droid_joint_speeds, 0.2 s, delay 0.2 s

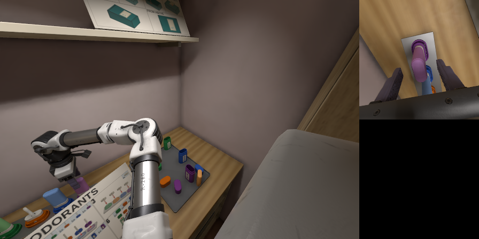R joints 38 106 -99 91 -74 80 147, 793 62 140, 1 0 -100, -99 13 -1, 64. Torso joints 685. Base. Head -42 31. Camera 237 -61 651, 64 -58 -51, -67 -74 0

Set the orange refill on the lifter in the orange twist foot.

[0.53, -0.04, 0.09, 0.08, -0.07, 0.06, -1.23, 0.42, 0.000, 0.000, 0.000, 0.00, 0.00, 0.00]
